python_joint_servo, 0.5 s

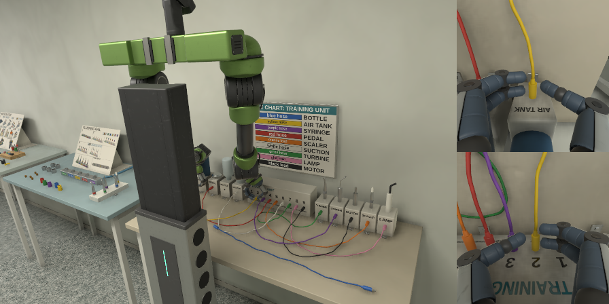R joints -36 18 63 -34 -103 -60, 483 -4 56, 0 0 -100, -8 100 0, 19, tips 0 -18 129, 12 17 130, -12 17 130. L joints 14 5 82 -39 -76 -102, 484 389 56, -1 -1 -100, 8 100 -1, 19, tips 0 19 130, 12 -17 130, -12 -18 131. Torso joints 828. Base. Camera -821 -777 866, 77 54 -33, 55 -83 -8
right.servo_j([-0.627, 0.322, 1.106, -0.598, -1.797, -1.046])
right.gripper.move(0.019)
right.move_thumb(0.000, -0.018, 0.129)
right.move_index(0.012, 0.017, 0.130)
right.move_middle(-0.012, 0.017, 0.130)
left.servo_j([0.241, 0.087, 1.425, -0.677, -1.330, -1.788])
left.gripper.move(0.019)
left.move_thumb(0.000, 0.019, 0.130)
left.move_index(0.012, -0.017, 0.130)
left.move_middle(-0.012, -0.018, 0.131)
torso.move(0.828)
base.move(0.000, 0.000, 0.000)

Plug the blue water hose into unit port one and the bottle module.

right.servo_j([-0.482, 0.064, 1.477, -0.583, -1.945, -1.026])
right.gripper.move(0.021)
right.move_thumb(0.000, -0.019, 0.130)
right.move_index(0.012, 0.018, 0.131)
right.move_middle(-0.012, 0.019, 0.131)
left.servo_j([0.174, -0.036, 1.599, -0.665, -1.533, -1.618])
left.gripper.move(0.022)
left.move_thumb(0.000, 0.020, 0.130)
left.move_index(0.012, -0.019, 0.131)
left.move_middle(-0.012, -0.019, 0.131)
